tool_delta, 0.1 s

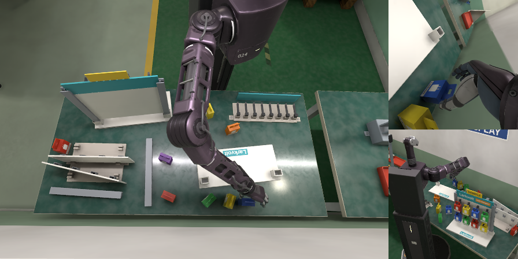R 260 825 17, -3 93 -37, 100 1 -6, 65, tips 13 0 105, 18 78 106, 3 78 105, -10 79 102, -24 80 90. Base. Camera 920, 4 94 34, 100 -4 0

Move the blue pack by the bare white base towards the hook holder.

R500500533500500500500t500500500i500500500m500500500r500501500 B500500500
